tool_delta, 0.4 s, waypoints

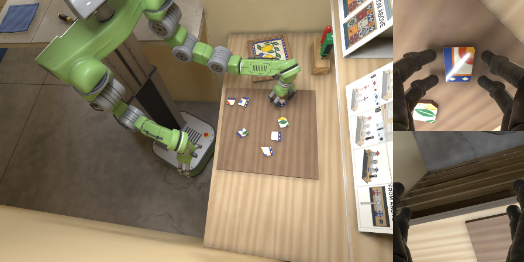R -225 1079 317, 0 100 0, 38 0 93, 126, tips 18 -74 147, 18 74 147, -18 74 147, -18 -74 147. L 227 1134 626, 0 100 0, 88 0 47, 53, tips 18 34 146, 18 -35 146, -18 -35 146, -18 34 146. Base. Camera 2050, -17 91 39, 98 18 0

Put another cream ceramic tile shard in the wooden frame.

R500500500 L500500514500500501496t500497500i500502500m500502500r500498500 B500500500
